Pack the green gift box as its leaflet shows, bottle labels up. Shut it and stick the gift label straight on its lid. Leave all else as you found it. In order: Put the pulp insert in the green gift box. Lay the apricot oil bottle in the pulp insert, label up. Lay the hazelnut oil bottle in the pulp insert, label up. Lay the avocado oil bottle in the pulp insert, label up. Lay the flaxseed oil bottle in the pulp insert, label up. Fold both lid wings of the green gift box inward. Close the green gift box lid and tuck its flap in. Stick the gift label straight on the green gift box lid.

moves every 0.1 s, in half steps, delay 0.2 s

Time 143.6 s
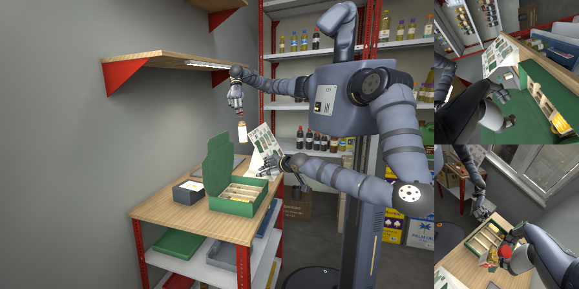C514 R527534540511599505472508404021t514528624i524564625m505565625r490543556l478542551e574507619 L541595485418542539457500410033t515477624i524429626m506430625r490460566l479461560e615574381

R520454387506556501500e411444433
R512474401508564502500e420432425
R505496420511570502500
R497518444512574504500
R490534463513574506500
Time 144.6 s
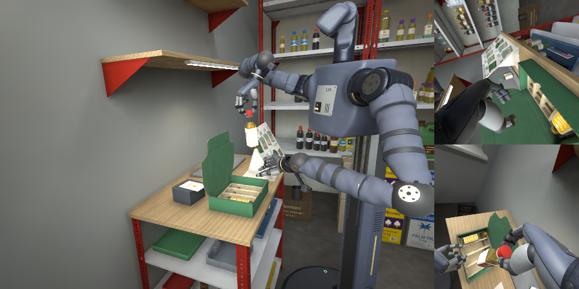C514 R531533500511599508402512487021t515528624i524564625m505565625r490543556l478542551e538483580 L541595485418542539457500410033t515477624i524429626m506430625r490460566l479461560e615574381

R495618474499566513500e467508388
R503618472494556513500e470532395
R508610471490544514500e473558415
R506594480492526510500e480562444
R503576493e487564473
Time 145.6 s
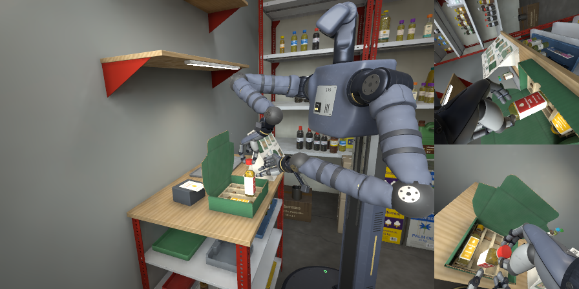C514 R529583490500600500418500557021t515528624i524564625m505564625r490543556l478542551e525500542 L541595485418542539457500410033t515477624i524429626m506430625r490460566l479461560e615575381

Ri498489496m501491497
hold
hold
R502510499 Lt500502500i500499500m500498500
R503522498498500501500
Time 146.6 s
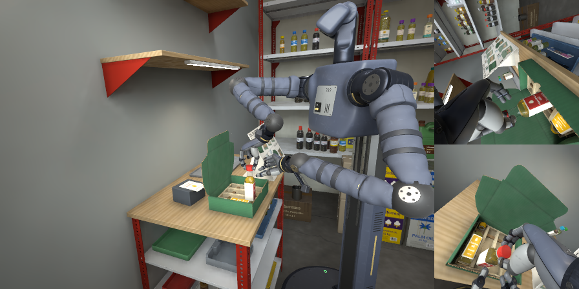C514 R529590490500600499418500557022t515528624i524564625m507565625r490543556l478542551e524505541 L541595485418542539457500410036t515479624i524428626m506428625r490460566l479461560e615575381

hold
hold
hold
R500500500t502515496i498492498m499493497 L495502503
Rt501505499i499497499m500497499 L492506505
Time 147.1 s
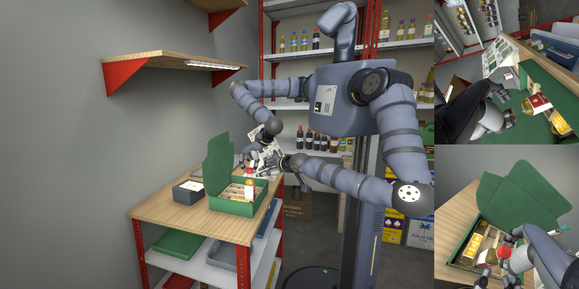C514 R529592490500600500418500557022t515528624i524564625m507565625r490543556l478542551e524509541 L541595485418542539457500410036t515479624i524428626m506428625r490460566l479461560e615574381

Rt500499500i500501500m500501500 L488506508
R500498500t500498500i500502500m501502500 L487506506502500499500
R500486500t500497500i500503500m500504500 L487506506
R500468500t500496500i500504500m500504500 L487506506
R500448500t500494500i500506500m500507500r500498504l500499504 L485508507
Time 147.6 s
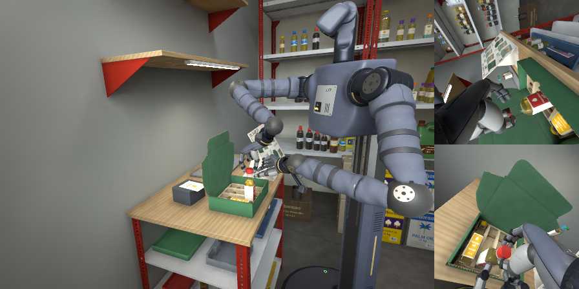C514 R529592490500600499418500557025t515525624i524566625m507566626r490543556l478542551e524509541 L538596486418542539457500410036t515479624i524428626m506428625r490460566l479461560e613575382

R503438501t500496500m500505500r500499504l500499503 L484510508
R501444502t500498500r500498507l501498506e504462509 L480508510
R500460500m499501500r500500504l501499503e503470505 L480510510
R500480500i500501500r500500504 L480510510
Rr500500502l500500502 L482508509
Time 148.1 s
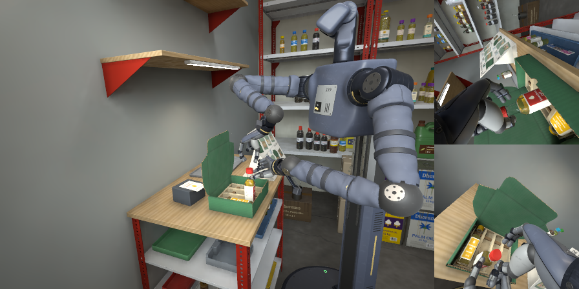C514 R529579490500600499418500557038t515520624i524572625m507573625r490541560l478540554e525501544 L534598488418542539457501410036t515479624i524428626m506428625r490460566l479461560e609575385

Rr500500502 L489506505
hold
Rr500500501l500500502
Rr500499501
R499500503t500496500i500504500m500504500l501500501 Lt500496500i500506500m500504500
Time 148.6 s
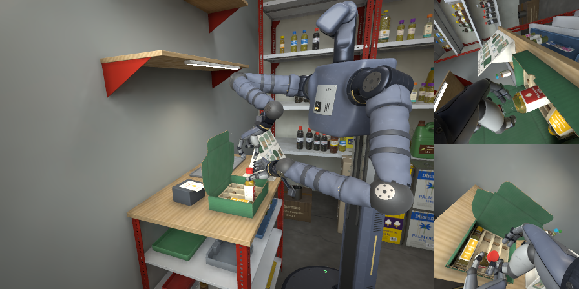C514 R529577490500600499418500557038t515520624i524573625m506574625r490541565l478539558e525499545 L530600490418542539457501410036t515479624i524428626m506428625r490460566l479461560e605576387

R499494513499504498500r500499501 Lt500495500i500507500m500505500
R496488531499506496500t500497500 Lt500495500i499507500
R494478561500512493500 L500500500t500496500i499507499m500505500
R493470585499518491500 Lt500496500i500507499m500505500
R494466601496522491500e531474614 Lt500496500i500502500m500505500
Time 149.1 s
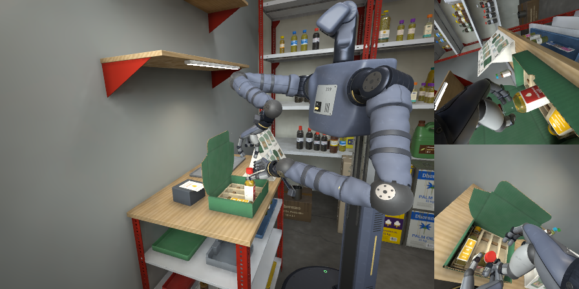C514 R529575493502600499419502559045t515517624i524577625m506577625r490540566l479539559e525498549 L530600489418542539457501410026t515474624i524434626m506432625r490460566l479461560e606576387

R494468609495522489500e545476621 Lt500501500m500505500
R493470610495524489500 Lm500505500
R491476611496524491500 Lt500495499i499504499m500501499
R489482612497524492500 Lt501485497i499507498m500503498r500500498l500499498
R488488613498524494500 Lt502478494i499510497m500505497r500500497l501500497
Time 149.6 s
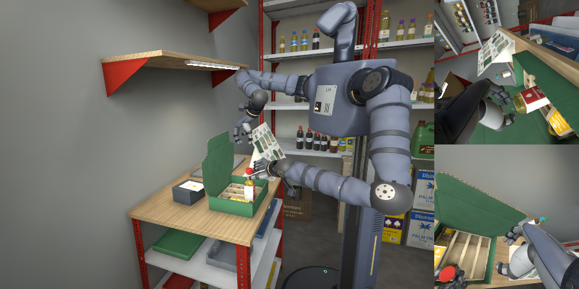C514 R527567520510599494433511574046t515517624i524577625m506578625r490540566l479539559e535493580 L530600490418542539457501410021t515474625i524437626m506439626r490460566l479461560e605576386

R486494611497524495500e585516590 Lt502478493i499511496m500508496l501499497
R484500611497524495500e586516578 L498500501499500498500i498513496m500509496r500500497l501499497
R481504610499522496500 L489498505495500492500r500500497
R478508610501520497500 L478494510491498482500l500500498
R474514610502518499500 L465494516487498473500r500500497l500500498
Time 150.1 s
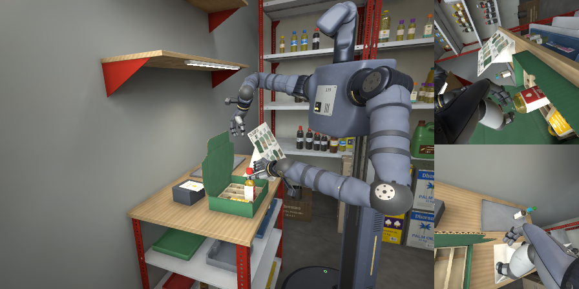C514 R523564550515598487452518586046t515517624i524577625m506578625r490540566l479539559e557497608 L530600490419543539457501410017t515470624i524438626m506438625r490460563l479460557e605576387

R474518610503518501500 L456494521484500468500
R473520608504518499500 L448500527481500460500r500499497l500499498
R473518608506516501500 L444504527477500453500
R474518607506516501500 L444514527472500446500r500499498l500499498
R476520606504516502500 L447522525473500444500
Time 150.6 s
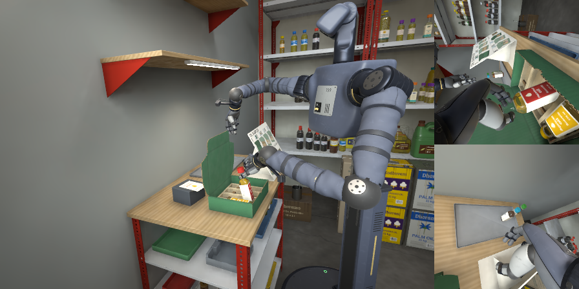C514 R516568580514598486469518593046t515517624i524577625m506578625r490540566l479539559e575506619 L521600494433567532458501409017t515471624i524438626m507439625r490460559l479460553e589575397

R477520608505514504500 L458532523475500450500
R480518608508514505500 L466538517478500459500r500499499l500499499
R484514608508514505500 L477544512486500471500
R486512607508512505500 L483548506492500484500
R486512607509512506500 L489546502r499499499
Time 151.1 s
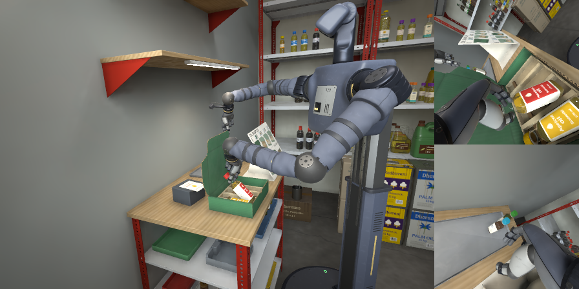C514 R509574611511599488482514597046t515517624i524577625m506578625r490540566l479539559e583510622 L509608500473595513457500410017t515471624i524438626m507439625r490459557l478458551e565564418

R487512609510512508500e500496500 L494540502501500504500
R487512609510512508500 L497534502503500508500
R489512607510510508500 L497528499503500508500
R490514602510510508500 L497524499502500503500
R490518588510508508500 L498520501
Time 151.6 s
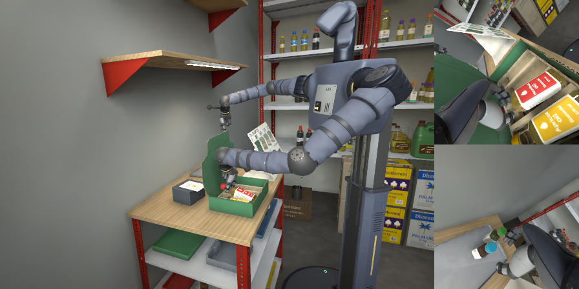C514 R505577641505600494493507600046t515517624i524577625m506578625r490540566l479539559e584510622 L507620501479597510457500410017t515470624i524439626m507438625r490458556l478458551e564563427

R493526552 L498516501499500498500
R496530517 L500514500
R496518498 L500508500
Le497500495
hold
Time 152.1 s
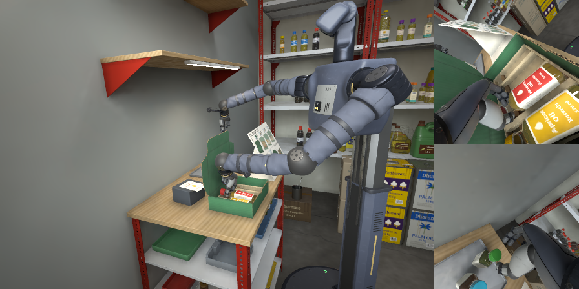C514 R503584660500600499499501600046t515517624i524577625m506578625r490540566l479539559e580510621 L506625502479597510457500410017t515470624i524439626m507438625r490458556l478458551e564564429

hold
R500500500
hold
R500510500t500506500i500495500m500495500 Lt502490497i499505498m499505498
R499524498503500501500 Lt501500500i500501500m500501500
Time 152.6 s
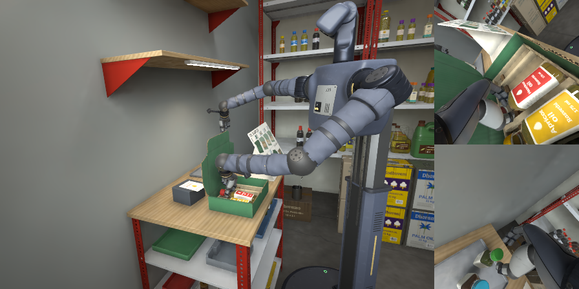C514 R503584660500600499499501600046t515517624i524577625m506578625r490540566l479539559e580511621 L506626501478597510457500410017t515470624i524439626m507438625r490458556l478458551e564564429

R500536500503498501500t500506500i500495500m500495500 Lt500501500i500498500m500498500
R500540500t500505500i500495500m500495500 Lt500502500i500497500m500497500
R500530500t500504500i500495500m500495500 Lt500503500i500496500m500496500
R500512500t500504500i500495500m500495500 Lt500506500i500491500m500493500r500501502l500501501
Rt500504500i500495500m500495500 L501494497t500507500i500493500r500502506l501502505
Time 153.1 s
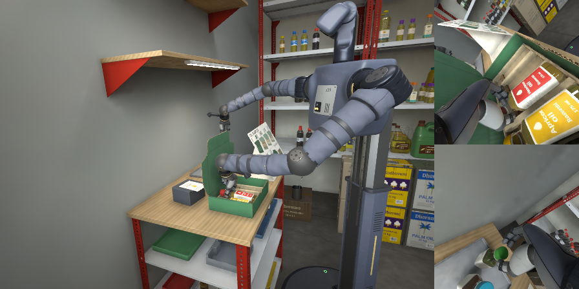C514 R503591660500600501498499600033t515523624i524571625m506572626r490540566l479539559e577512620 L506626501478597510457500410021t515472624i524437626m507436626r490458556l478458551e564564429

Rt500505500i500495500m500495500 L502486496t499508500i500494500r500501505l500501503
Rt500499500i500499500m500495500 L505478497i500496500m500499500r500501503l501502505
Rt500503499i500498499m500499499 L508468497t500499501i500499500r500500502l500500503
Rt501511497i499495498m500497498r500500499l500500499 L508462495t500497501i500501500l500500502
Rt501519495i499492498m500495497r500500497l500500497 L510462493t500496500r500500502l500500502
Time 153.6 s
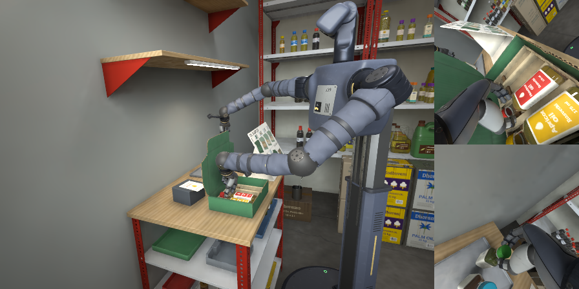C514 R503593660500600501498499600025t515525625i524566626m506565626r490540566l479539559e577512620 L507623501478597510457500410036t515480624i524429626m507429626r490459561l478460555e564564427

Rt501516496m500494498 L518466495504500507500r500500502
Rm500493498r500500497 L536472496510500520500
Rr500500497l501501498 L538480497509502521500r500500502l501500501
Rt502515496i498492498l501501498 L523490499505502511500r500500502
Rt502516496m500493497r500500497l501501498
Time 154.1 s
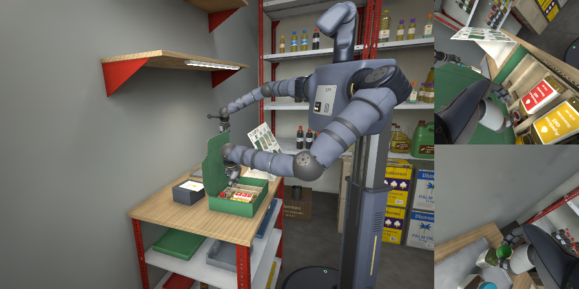C514 R503593660500600501498499600022t515527624i524565625m506565625r490540563l479540557e577512620 L511613500471595514457500410032t515476624i524430626m507429626r490460564l478460558e567566418

Ri498491497r500500497l500500498 L498502501l500501501
Rt502517495l500500498
Rr500501497l500500498
hold
R502498499
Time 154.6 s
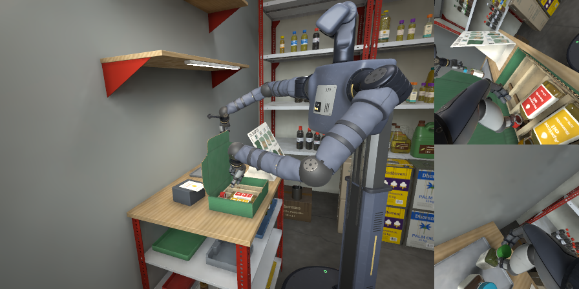C514 R503593660500600501498499600022t515527624i523565625m506564625r490540559l479540553e577512620 L514612500467593516457500410032t515476624i524430626m507429626r490460566l478461560e569568415

Rr499501499l500501499
L501498497
hold
Rr500502499
R502494499 L506498498502500503500
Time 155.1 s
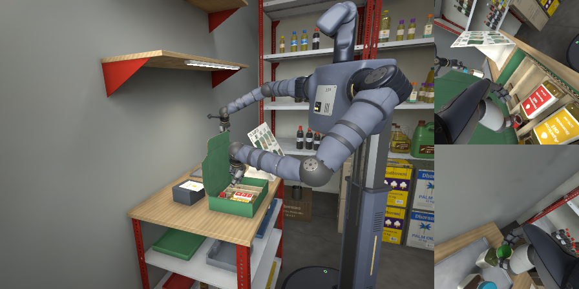C514 R503593660500600501498499600022t515527624i524565625m506564625r490541557l478541552e577512620 L514612500467593516456500410032t515476624i524430626m507429626r490460566l478461560e569568415

R502480499 L534488497510500520500
R502462499500498500500 L563476495517500537500
R513456494498484497500 L581468493522500545500
R524460489496466493500t501518495m499493497 L586464489523500547500
R535472487493446490500t501520494i499490497m499492497 L586464489524500544500
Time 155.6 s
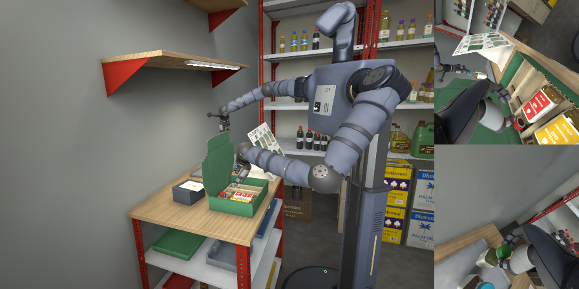C514 R503589660500600500497500600022t515527624i524565625m506564625r490543556l478542551e579512621 L520609500454586521457499410032t515476624i524430626m507429626r490460566l478461560e577572407

R537484483492432488500i499489497m500491497 L583464492523500542500
R534488475492428491500 L574468493521500539500
R530488466491426494500t502520494e577516505 L562472493517500534500
R527490456492426498500e569518503 L543480493512500523500
R522492453493426500500e559514500 L527488494507500515500
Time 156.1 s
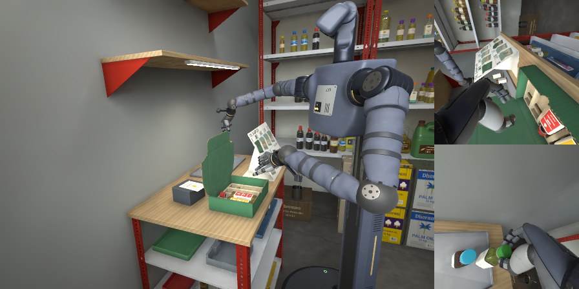C514 R511583656509600497449507586022t515528624i524565625m506564625r490543556l478542551e598512625 L541598498424555536457500410032t515476624i524430626m507429626r490460566l478461560e604579392

R519494449493426500500e553512497
R513496444494424502500e538514497 L502500499501500502500
R510496439496424505500
R510496434496426505500
R507496431496426505500
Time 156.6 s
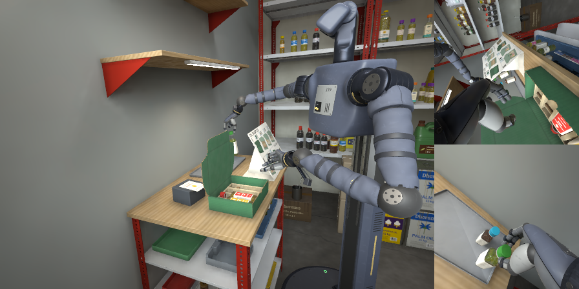C514 R517581643511599499406511531022t515528624i524565625m507564625r490543556l478542551e613517625 L547594498418542539457500410032t515476624i524430626m507429626r490460566l478461560e613579389

R505498427498426504500
R501498425499424503500e488508500
R500498423499424503500e479510501
R500498423499426503500e471504502
R501498425501426502500e466496503
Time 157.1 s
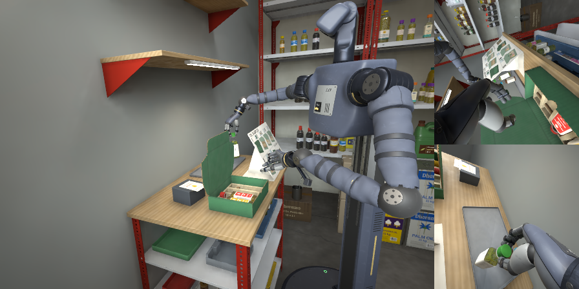C514 R519580624506600505408507463022t515528624i524565625m507564625r490543556l478542551e615518625 L547595498418542539457500410032t515476624i524430626m507429626r490460566l478461560e613579389

R501496425501424502500e454490503
R503494424498424501500e452486503
R503494424498426501500e448484500
R505496423499426503500e442480499
R508494424499426503500e440480496
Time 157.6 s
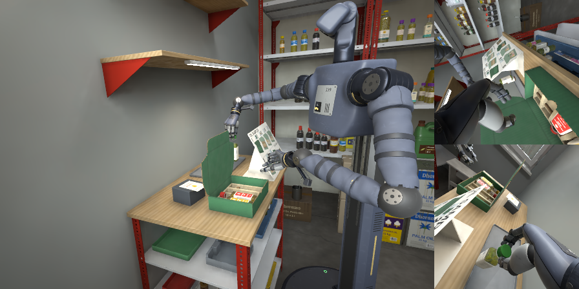C514 R520580604499600507454506411022t515528624i524565625m507564625r490543556l478542551e606517625 L547595498418542539457500410032t515476624i524430626m507429626r490460566l478461560e613579389

R510492424498426501500
R510490424498426501500
R513490425498426501500t503520494m499491496
R514488426500426500500
R518486424502426499500
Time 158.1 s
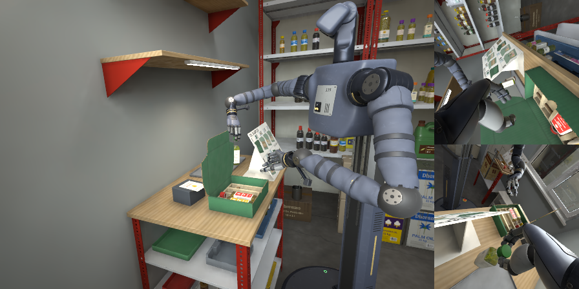C514 R522578583493600503523505403022t515528624i524565625m507564625r490543556l478542551e590512624 L547595498418542539457500410032t515476624i524430626m507429626r490460566l478461560e613579389

R520486425502426496500e424472471
R520486425504426495500e419468464
R522484424503428493500e416470455
R522486424502428492500e415468446
R522486424503426491500
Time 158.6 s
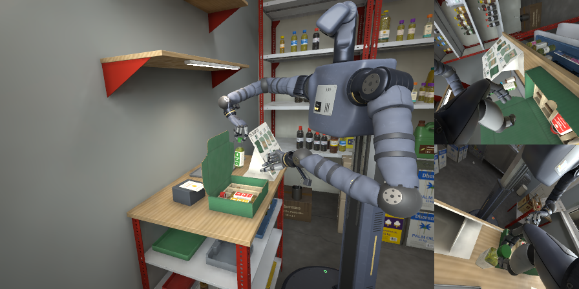C514 R527575562493600500581505442022t516528624i524565625m506564625r490543556l478542551e569505616 L547595498418542539457500410032t515476624i524430626m507429626r490460566l478461560e613579389

R523486421502426489500 L500498500
R520488418500428488500
R517490415498428489500e419484405
R514492412497428492500e425484396
R510494410497428495500e434492390
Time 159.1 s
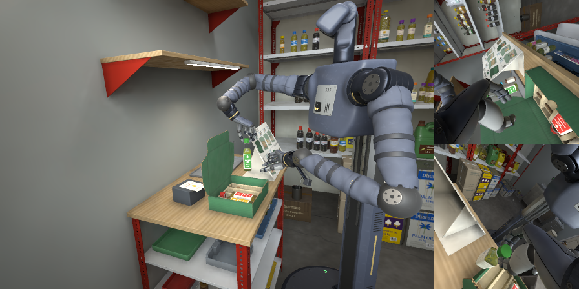C514 R533572541503600500600497508022t516528624i524565625m506564625r490543556l478542551e546499597 L547595498418542539457500410032t515476624i524430626m507429626r490460566l478461560e613579389

R508496406496426498500e443496382
R504498407497426502500e454492377
R501504409495428508500e466494381
R499512417495436510500e477498395
R497532444497458509500
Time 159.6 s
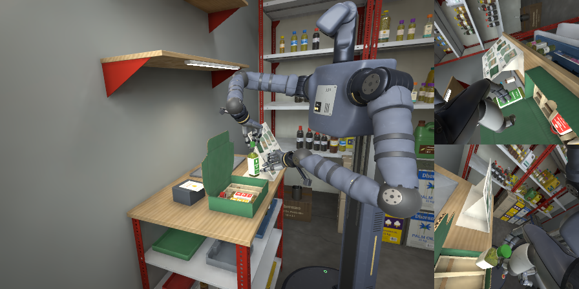C514 R536571516506600502571495571022t516528624i524565625m506564625r490543556l478542551e529496566 L547595498418542539457500410032t515476624i524430626m507429626r490460566l478461560e613579389

R498550475498482504500
R499554496498494501500
R498546501
R498526501
R502506499
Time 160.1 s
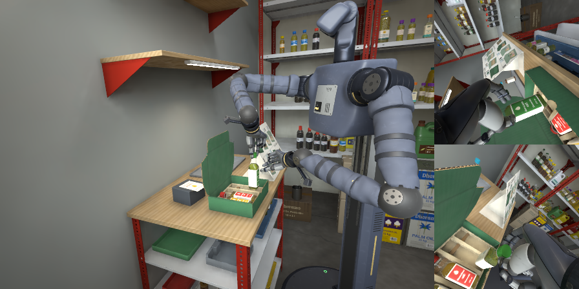C514 R536581503500600500543499590022t516528624i524565625m506564625r490543556l478542551e525501549 L547595497418542539457500410032t515476624i524430626m507429626r490460566l478461560e613579389

hold
Rt501520494m500492497
hold
hold
R499500503 L499502503
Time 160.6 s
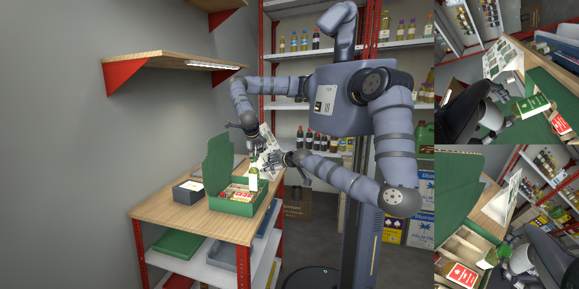C514 R536584503500600500543500590022t516528624i524565625m506564625r490543556l478542551e525503548 L547594497418542539457500410032t515476624i524430626m507429626r490460566l478461560e613579389

hold
hold
hold
R499510498503498498500 L500500500t500502500i500498500m500498500
R498522494505496497500e497512478
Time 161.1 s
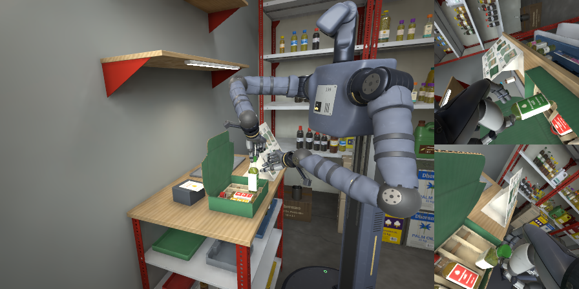C514 R536584503500600500543500590022t516528624i524565625m506564625r490543556l478542551e525503549 L547595498418542539457500410032t515476624i524430626m507429626r490460566l478461560e613579389

R501530494e498514475 Lt500502500
R501532497501498502500
R500526500
R501516502
R501508502
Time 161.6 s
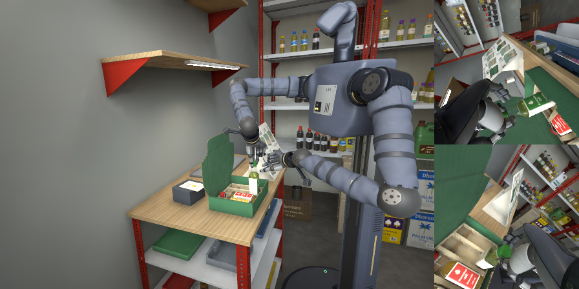C514 R535590502501600503541497591022t516528624i524565625m506564625r490543556l478542551e524506545 L547595498418542539457500410036t515478624i524428626m507427626r490460566l478461560e613579389

hold
hold
hold
hold
Rt500510498i499494499m500496499 L495502503
Rt499500500i500499500m500499500 L491504504
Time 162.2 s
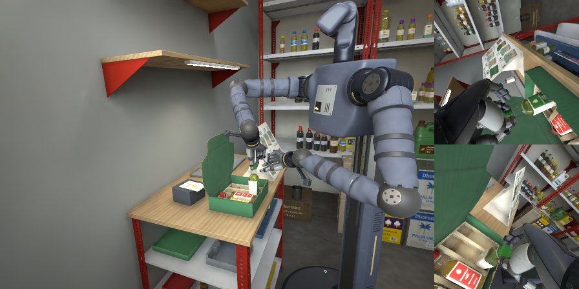C514 R535593503501600503541497591022t515528624i524565625m506564625r490543556l478542551e524508544 L547595498418542539457500410036t515478624i524428626m507427626r490460566l478461560e613579389

R500500500t500498500i500502500m500501500 L487506506
R500498500t500498500i500503500m500503500 L487508506
R500486500t501497500i500504500m500504500 L487506506
R500470500t500494500i500506500m500508500r500499502l500499502 L485506507
R500450500t500495500r500497503l500498504 L484508508l501500500
